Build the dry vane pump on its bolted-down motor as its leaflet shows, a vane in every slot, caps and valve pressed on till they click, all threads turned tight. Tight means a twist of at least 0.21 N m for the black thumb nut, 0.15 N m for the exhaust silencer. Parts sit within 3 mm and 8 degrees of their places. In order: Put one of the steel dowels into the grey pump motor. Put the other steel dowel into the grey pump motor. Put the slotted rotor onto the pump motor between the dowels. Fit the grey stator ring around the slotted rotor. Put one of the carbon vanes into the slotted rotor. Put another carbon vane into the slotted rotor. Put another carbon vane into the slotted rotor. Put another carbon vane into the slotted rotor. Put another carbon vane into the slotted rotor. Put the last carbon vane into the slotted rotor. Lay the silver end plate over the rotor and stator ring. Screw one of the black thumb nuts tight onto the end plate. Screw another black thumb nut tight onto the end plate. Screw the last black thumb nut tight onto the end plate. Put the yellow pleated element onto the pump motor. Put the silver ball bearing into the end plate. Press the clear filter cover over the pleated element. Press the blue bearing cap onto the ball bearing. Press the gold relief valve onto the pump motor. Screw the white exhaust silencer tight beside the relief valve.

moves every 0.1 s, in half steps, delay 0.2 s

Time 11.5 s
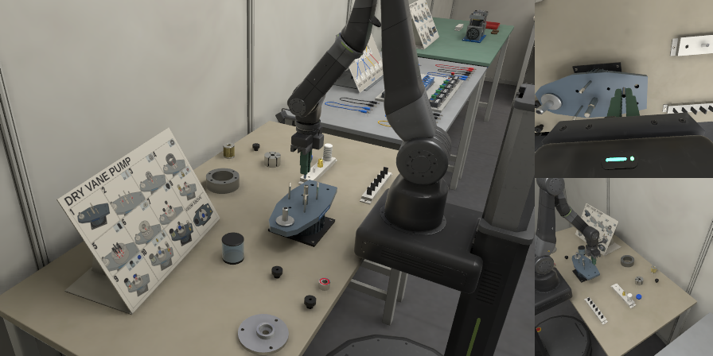C529 R526672555500600501549499587007e559532526

R497530484
R499520496
hold
hold
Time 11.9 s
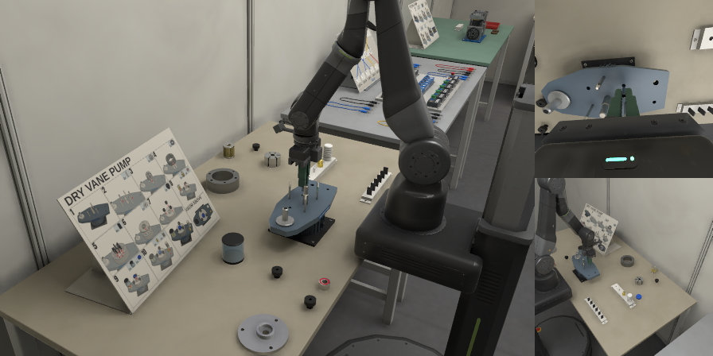C529 R525678550500600500549500587007e554534525

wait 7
R502500499
hold
hold
R500500500
R500504500
R502506499
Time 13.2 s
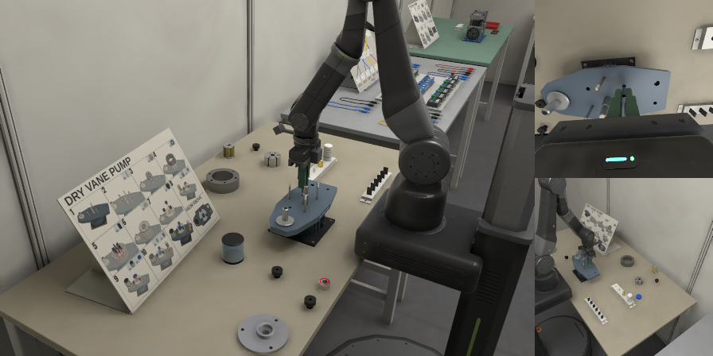C529 R525678550500600500549500587007e552534525

R502508499
R503508501
R503510501
R502510499
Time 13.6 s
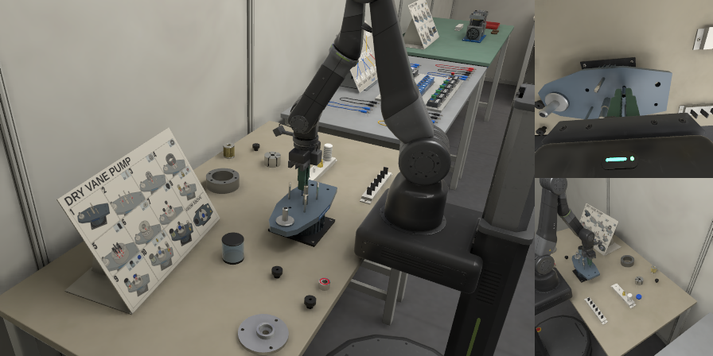C529 R525680550500600500549500587007e550535526

R502510499
R502512499
R502510499
R502510499
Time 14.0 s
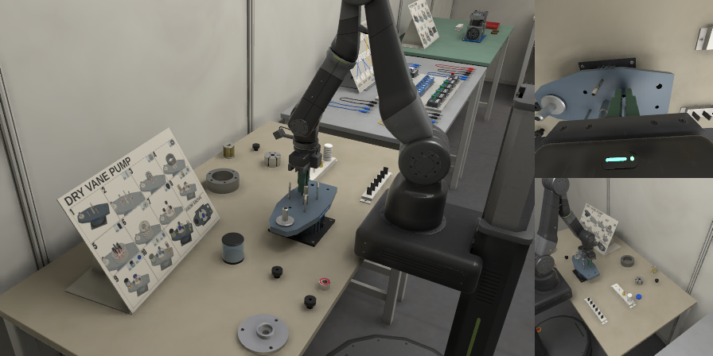C529 R525682550500600500549500587007e547537527

R502510499
R502510499
R502506499
R502500499
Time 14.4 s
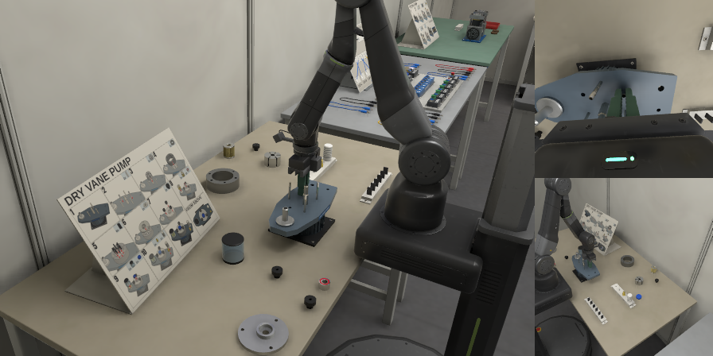C529 R525684550500600500549500587007e545538527

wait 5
R502500499500500500512
hold
hold
hold
R500496500
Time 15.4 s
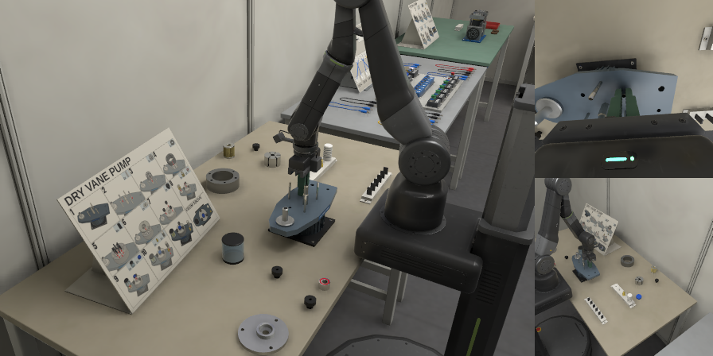C529 R525685550500600500549500587018e545538527

R501476502
R503456509500500500507
R514458546
R522474590
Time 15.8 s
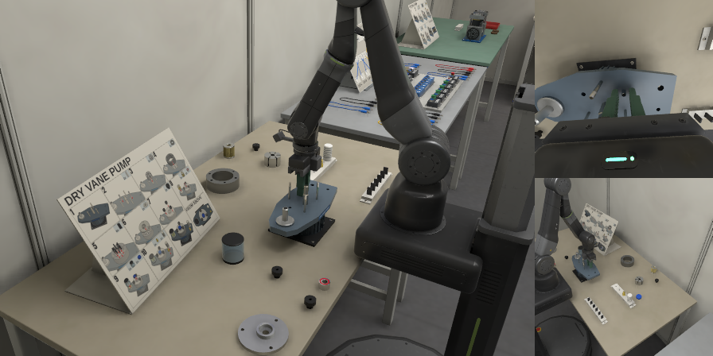C529 R525681550500600500549500587026e551535526

R525498616
R529516621
R529524621502502499500
R529526621
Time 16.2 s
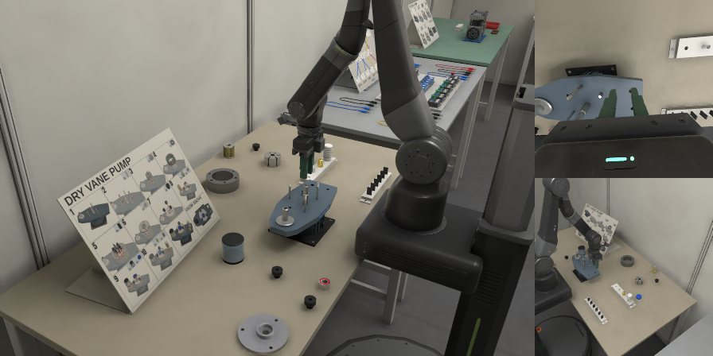C529 R530677570500600499549501587026e554537540

R529526621
R530526619
R527526603
R521526581
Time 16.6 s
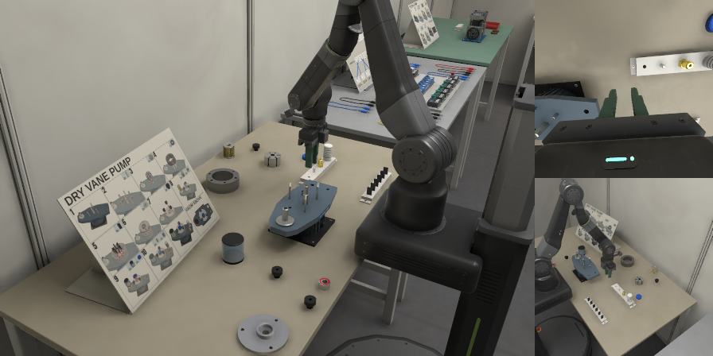C529 R536683597500600499550501587026e553544558

R512528555
R507528532
R504516511
R503504501
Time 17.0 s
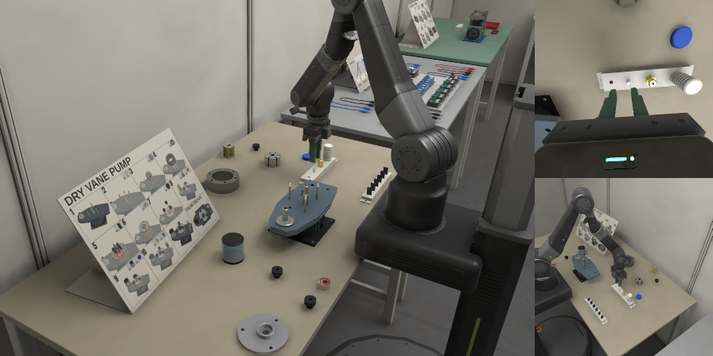C529 R539689613500600500550500587026e552551569

hold
hold
hold
hold
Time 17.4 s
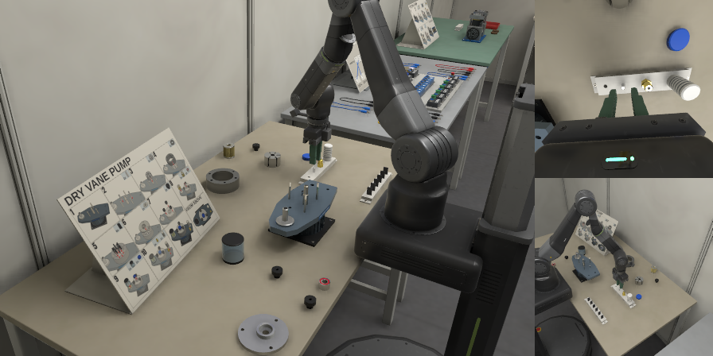C529 R540691614500600500550500587026e552551570

R501498496
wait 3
R501508497
R501518497
R499528498
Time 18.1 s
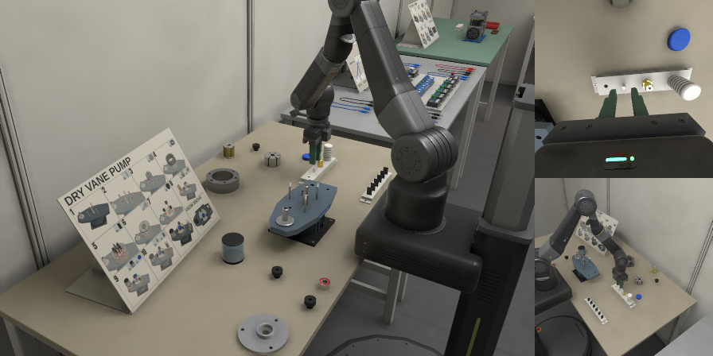C529 R540691614500600500550500587026e552551570

R499532498
R501526497
R501516497
R501506497
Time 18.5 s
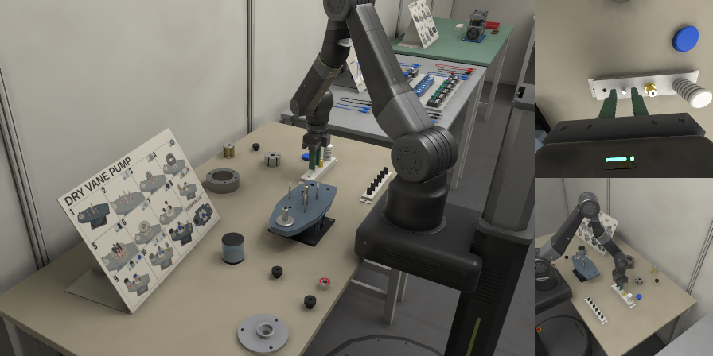C529 R540697614500600500550500587026e549556574

hold
R501498497500500500475
hold
hold
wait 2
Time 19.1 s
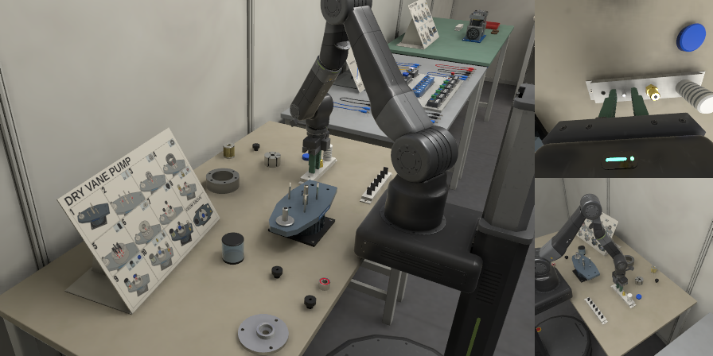C529 R540699614500600500550500587026e549557574

hold
hold
hold
R500478494
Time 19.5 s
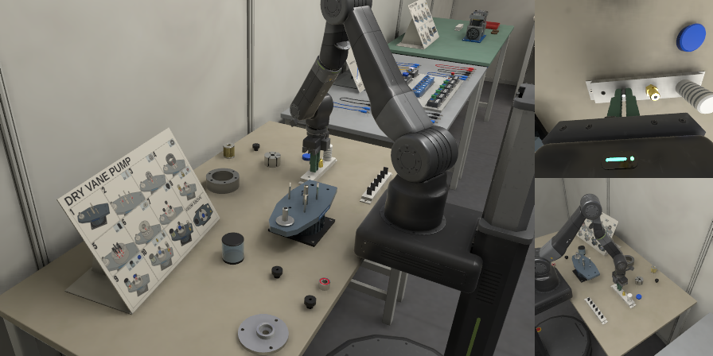C529 R540699614500600500550500587007e549557574

R496458482
R483444444
R471438410
R471436396
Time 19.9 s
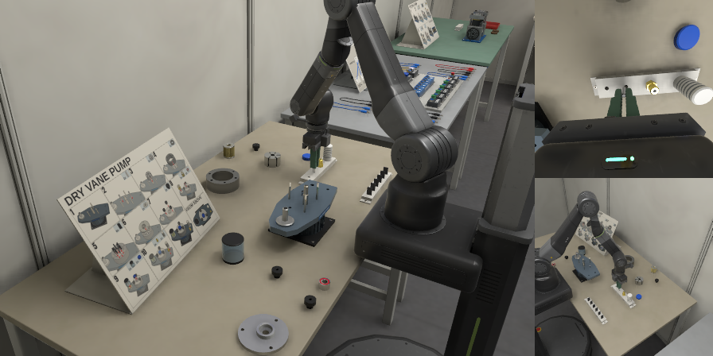C529 R538691608500600500550500587007e550550567

R471438396
R471438396
R471438396
R471438396
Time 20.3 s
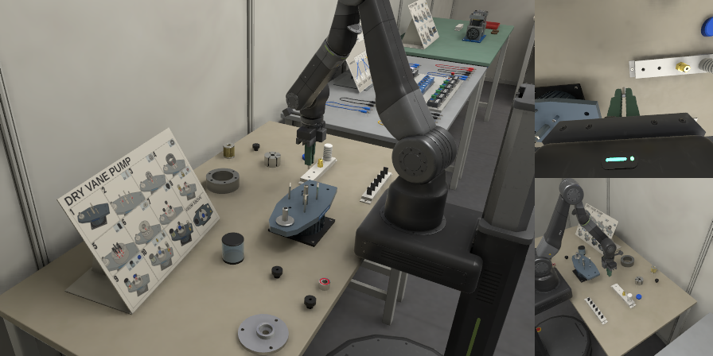C529 R532679589500600501550499587007e552541551

R469438397
R468444393
R469452392
R472466400
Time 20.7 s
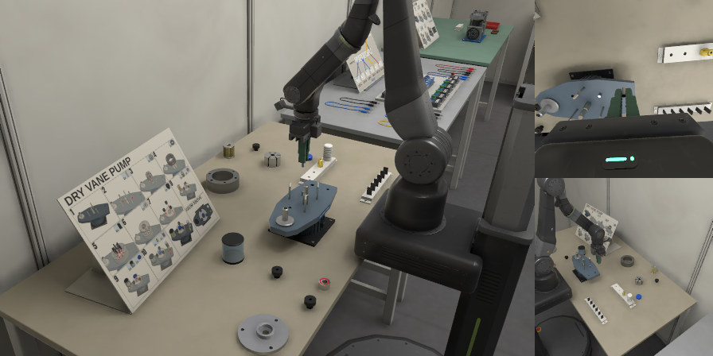C529 R525666566500600501550499587007e561532531

R474482412
R477500426
R481516437
R483534449
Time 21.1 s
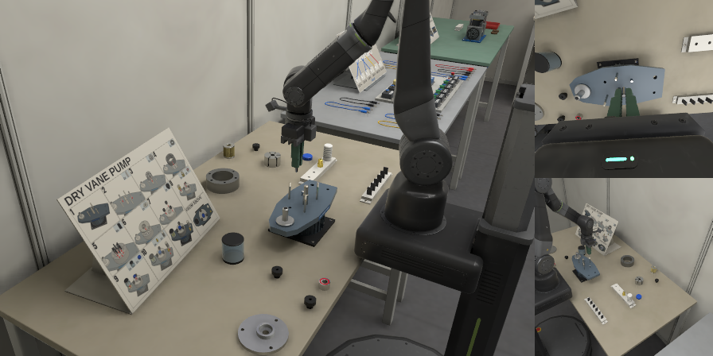C529 R519660543500600501550499587007e569528517

R486550460
R491560474
R497562484
R500552494
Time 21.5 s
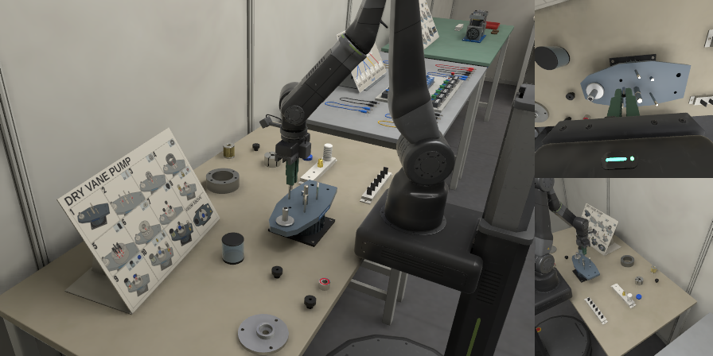C529 R516670533501600500550499587007e558532515

R499536498
R502518499
hold
hold
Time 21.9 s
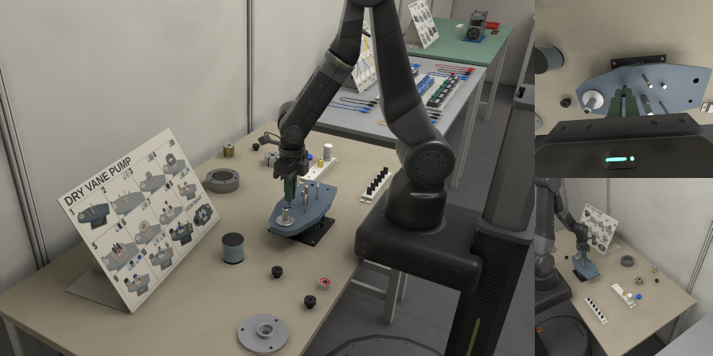C529 R515679532501600500550500587007e548536515

hold
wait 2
R501500502
R501500504
hold
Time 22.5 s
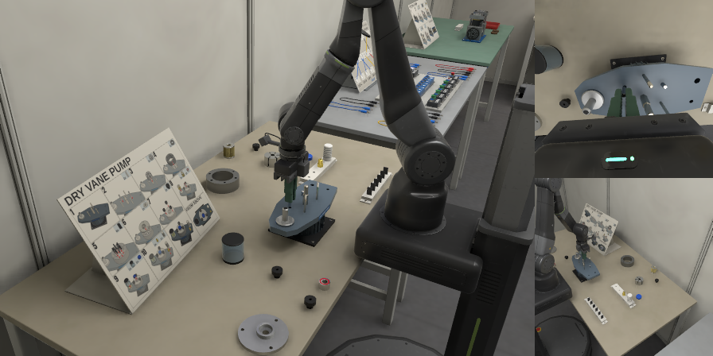C529 R515679533500600500550500587007e548536515

hold
hold
R502502499
R502504499
R502506499
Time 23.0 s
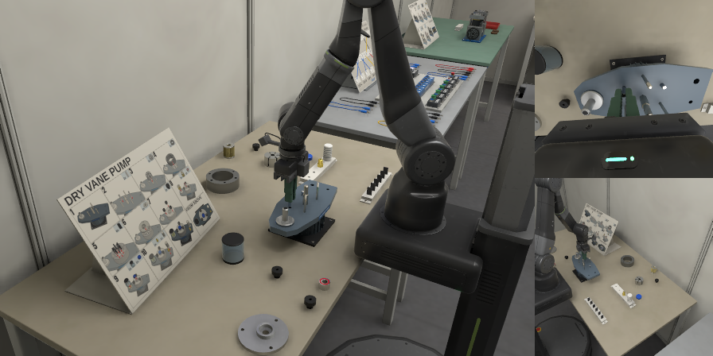C529 R515679533500600500550500587007e548536515

R502508499
R503510501
R503512501
R502512499
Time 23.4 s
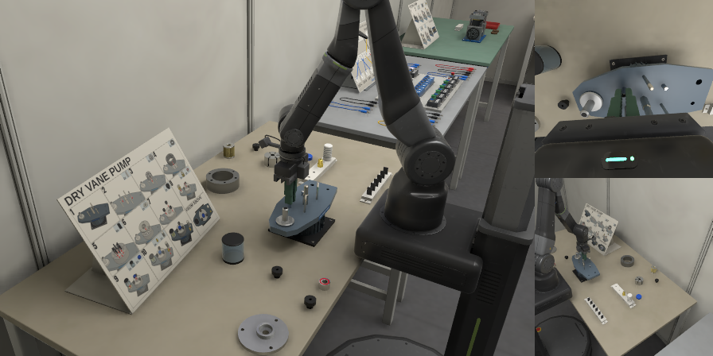C529 R516681533500600500550500587007e546536515

R500510500
R502510499
R502510499
R502508499
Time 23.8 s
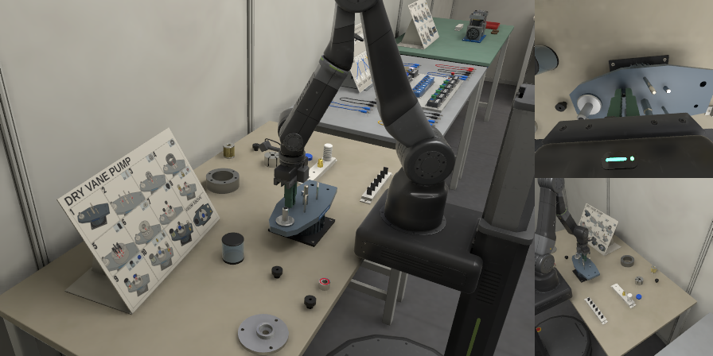C529 R516684533500600500550500587007e542538515

R502500499
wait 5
R500500500500500500512
hold
hold
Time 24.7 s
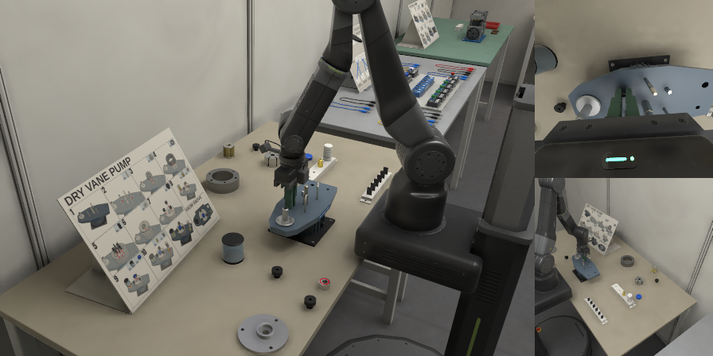C529 R516684533500600500550500587007e542539515

hold
R503498501
R501484504
R503464508500500500540
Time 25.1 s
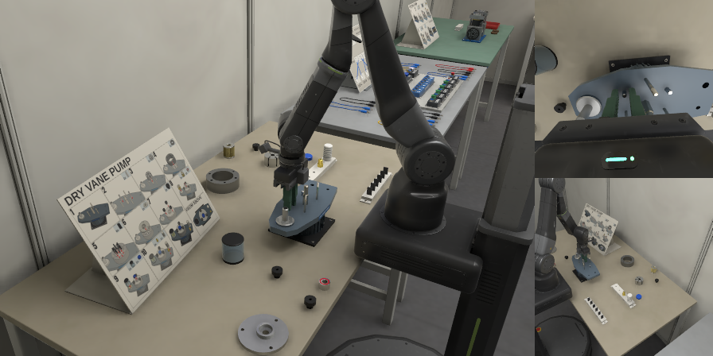C529 R515685533500600500550500587019e542539515

R498460539500504500540
R493474585500508500539
R487490616500508500500
R488500625500508500500
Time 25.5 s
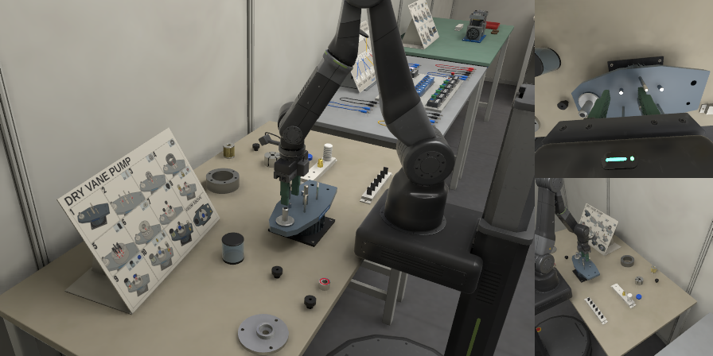C529 R515678539500600500552500586069e548536521

R488504625500510500500
R490504624502510499500
R490504624503508501500
R487504623503508501500
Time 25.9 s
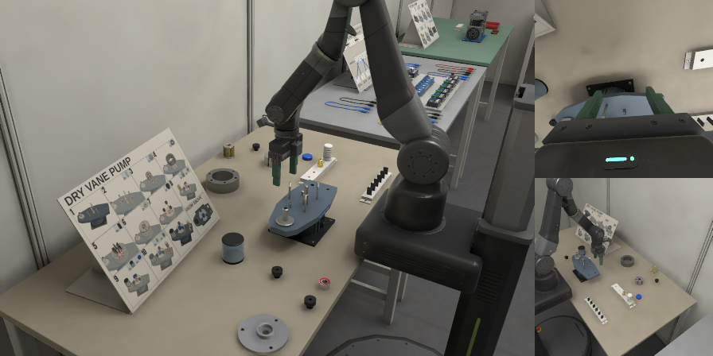C529 R512678563500600499557501582078e546539533

R487504623502510499500
R488504625502510499500
R488504625502510499500
R489504622502510499500
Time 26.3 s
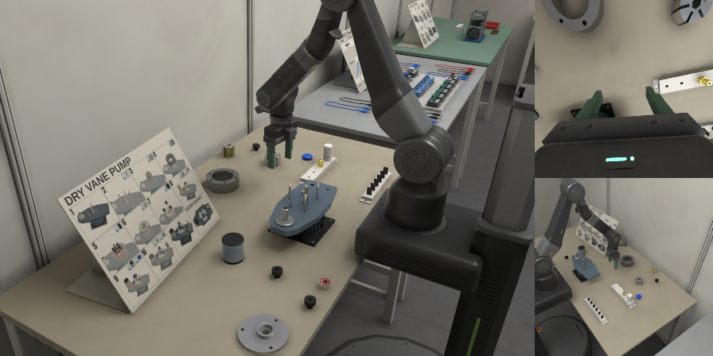C529 R509679594500600499563500578078e542547552

R490504613503510501500
R490506601503510501500
R491514585500508500500
R494522568
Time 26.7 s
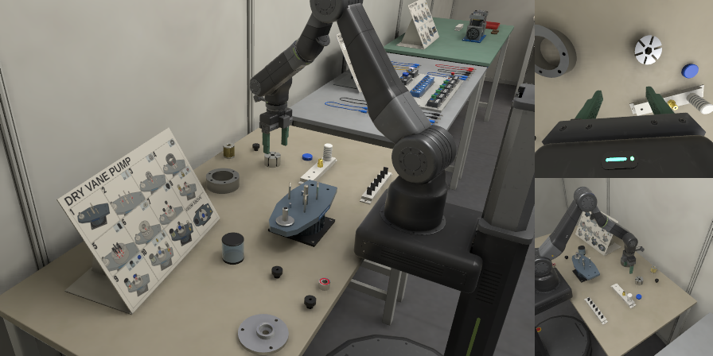C529 R506680620500600500569500573078e540556567

R497528546
R498530524503500501500
R499522511
hold
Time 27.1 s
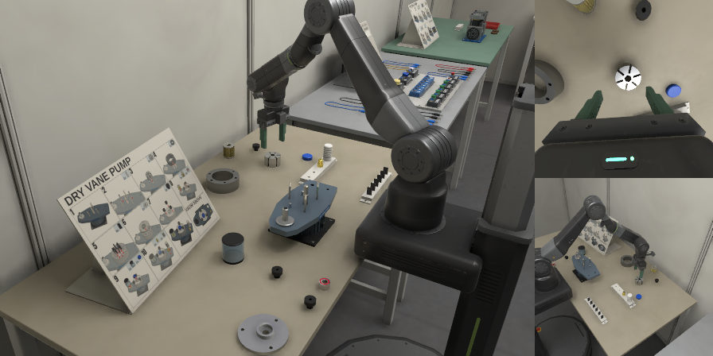C529 R505686634500600499571500571078e538565575

hold
hold
hold
hold
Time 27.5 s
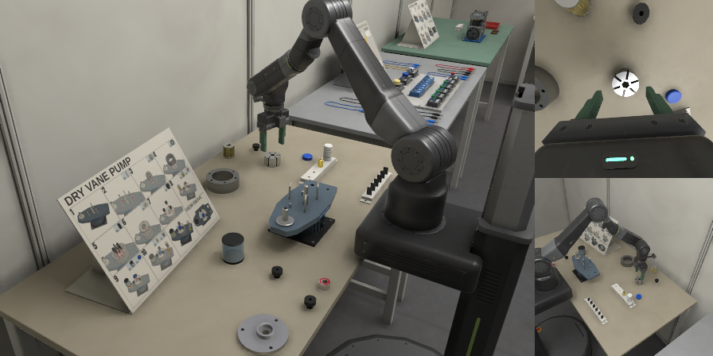C529 R504688635500600500571500571078e537566575

R500498494
hold
hold
hold
R500504500500490500500
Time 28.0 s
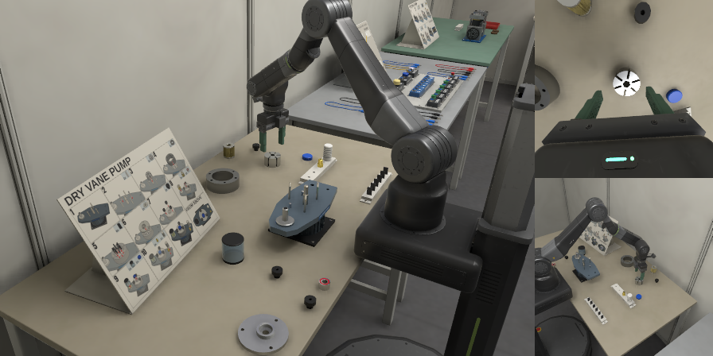C529 R504688635500600500571500571078e537565575

R501512502500478500500
R501522504500468500500
R504530505500464500500
R503538503500476500500
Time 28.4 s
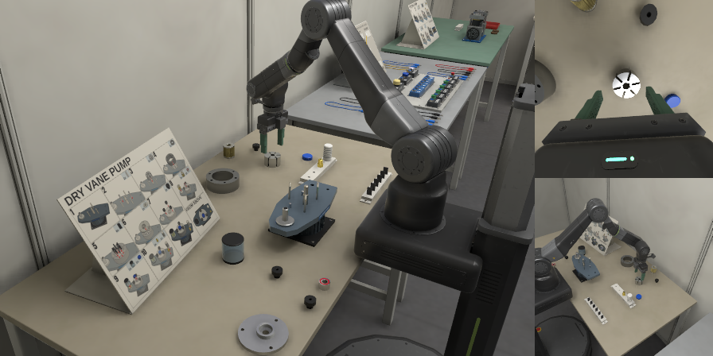C529 R504690635500600500562500578078e537566576

R500542500
R499534496
R501522497502500499468
R501510497
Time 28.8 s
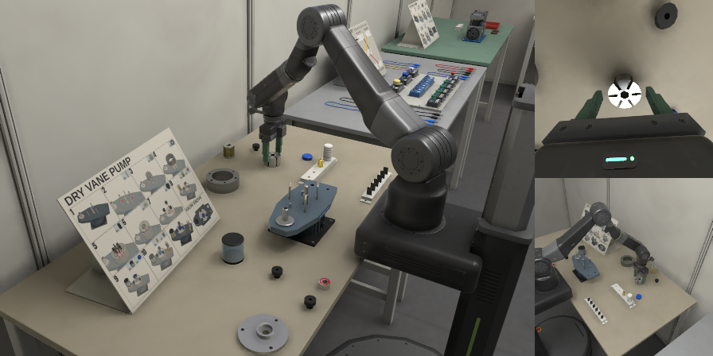C529 R504699636500600499550500586078e534573580

hold
hold
hold
hold
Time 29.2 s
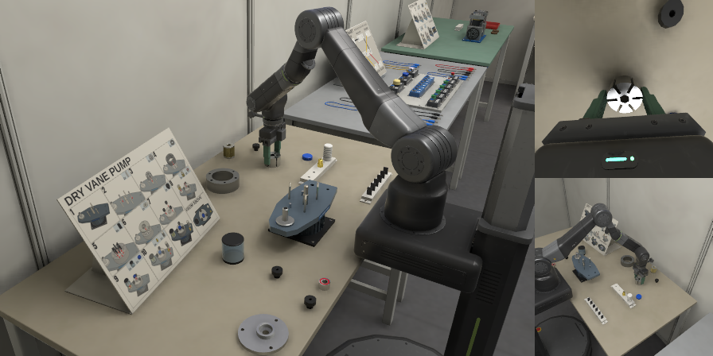C529 R504701636500600500550500586057e533574580

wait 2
R506484481501506502500
R511472458501512502500
R515456425500522500500
R520444398500530500500
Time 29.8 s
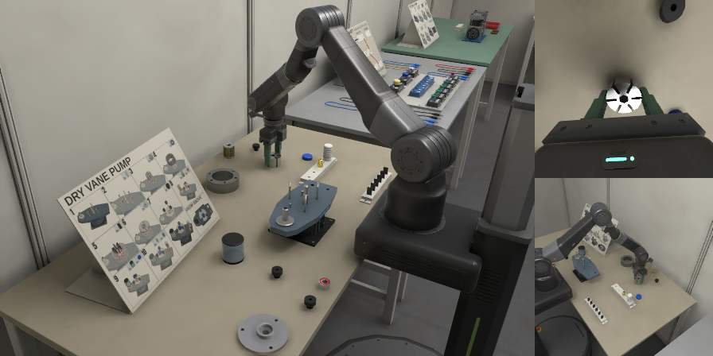C529 R505699633500600500553500585058e534572579

R524442386500532500500
R526446385500534500500
R524448386497536499500
R524446386497534499500
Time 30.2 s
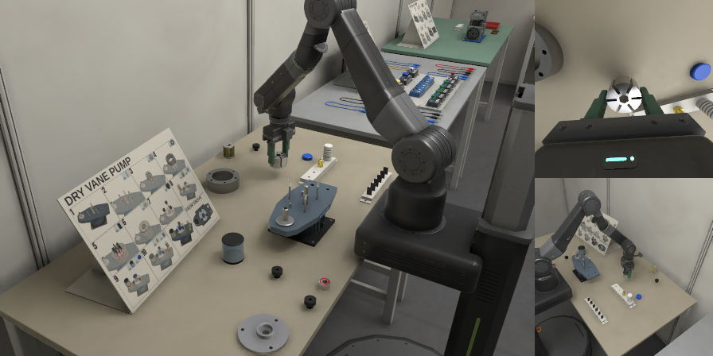C529 R511687608500600501573500568058e539554561

R526446385500534500500
R526448385500534500500
R524448386498534501500
R524448386498534501500
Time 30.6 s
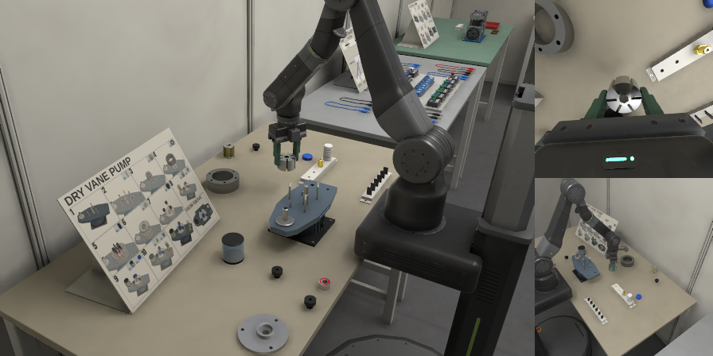C529 R516677583500600501589500546058e548540543

R526446385500534500500
R525448388500536500500
R523454395498540501500
R521462406498542501500
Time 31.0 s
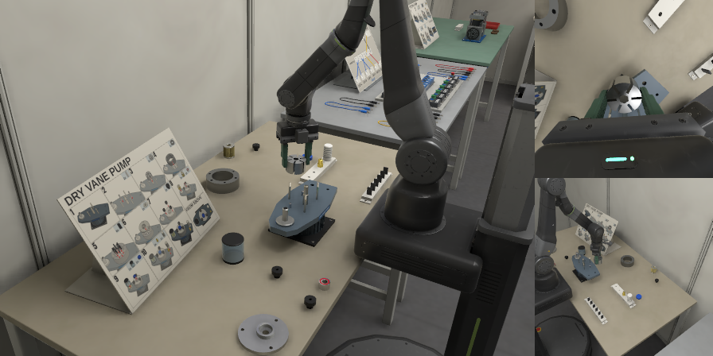C529 R521667561500600501597500525058e559533529

R519480420497528499500
R515498433497510499500
R507514459
R500524483
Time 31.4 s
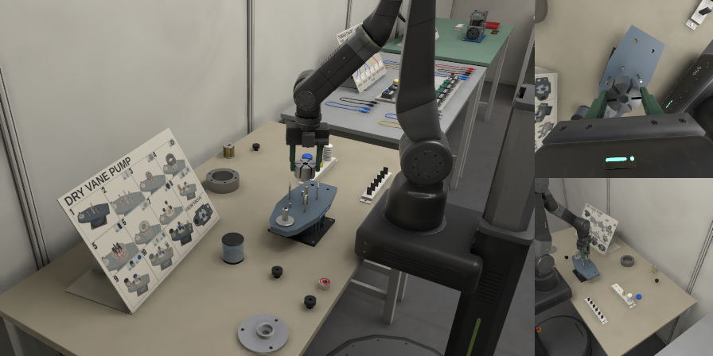C529 R526662540500600500600500500058e574527516

R499516496500502500500
R500502500
hold
hold
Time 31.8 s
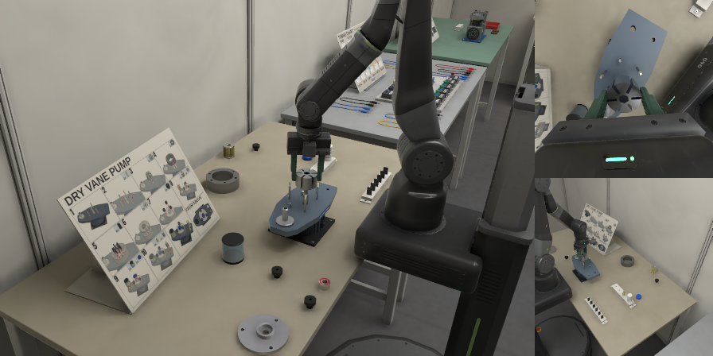C529 R526666538500600500600500499058e570528516

hold
hold
R501498502
hold
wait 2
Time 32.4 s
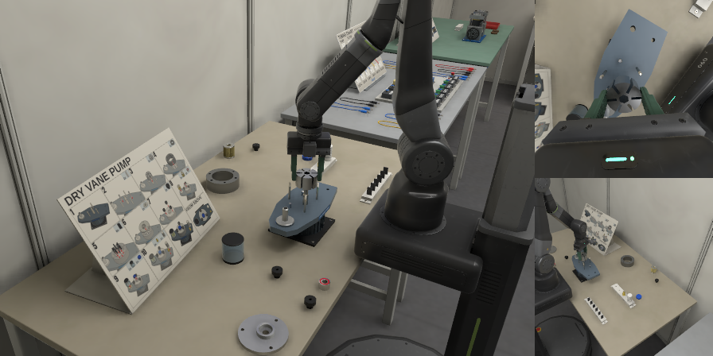C529 R526666538500600500600500499058e569528516

R502498499
R503502501
R503504501
R502506499
R502508499
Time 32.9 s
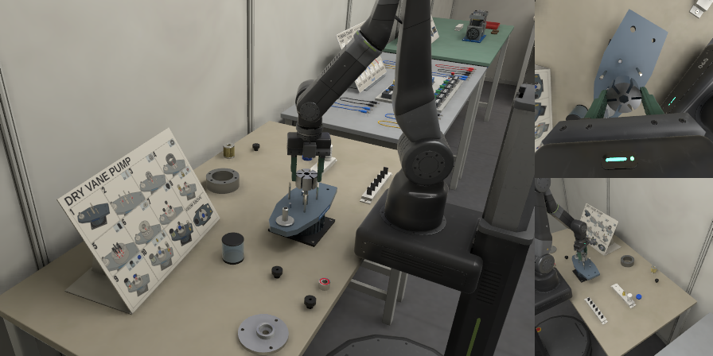C529 R526667538500600500600500499058e568528516

R502508499
R502506499
R500506500
R500506500
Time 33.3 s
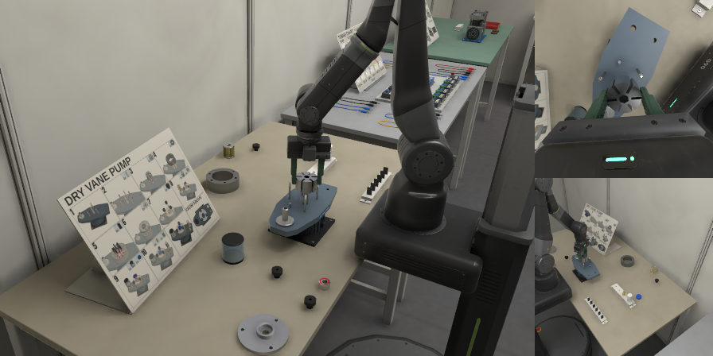C529 R526669538500600500600500499058e565529517

R502508499
R502508499
R500506500
R503506501498498501500
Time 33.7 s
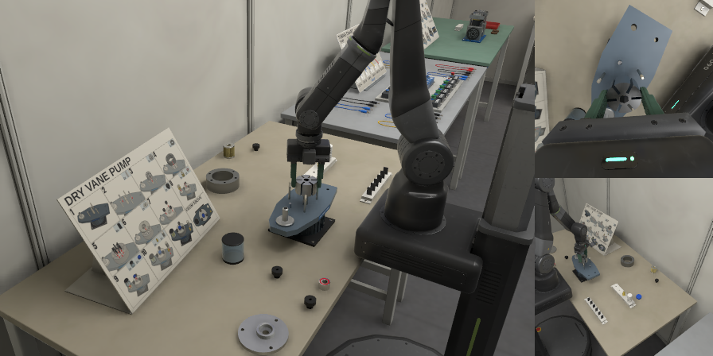C529 R526672538500600500600500499058e562530517

R503508501
R500508500
R500506500
R502506499
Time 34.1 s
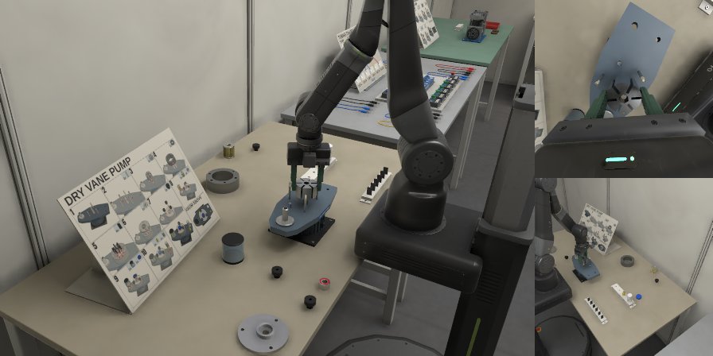C529 R526674538500600499600500500058e558531518

R502508499
R500508500
R500506500
R502506499
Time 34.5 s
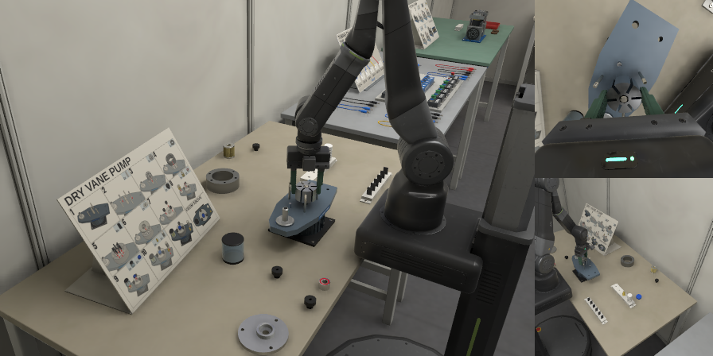C529 R526677538500600499600500500058e555533518

R502508499
R502508499
R500506500
R500506500
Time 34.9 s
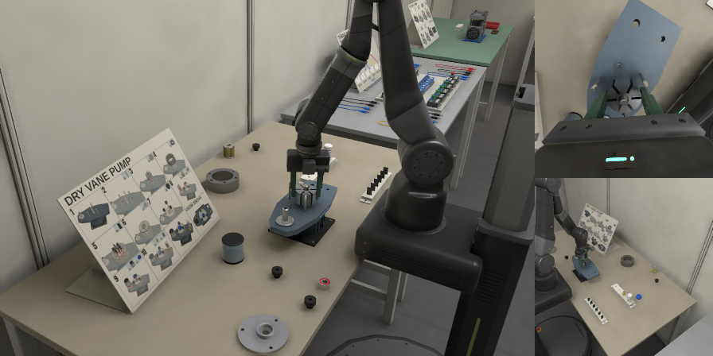C529 R526679538500600499600500500058e552534519

R502508499
R502504499
R502496499
hold
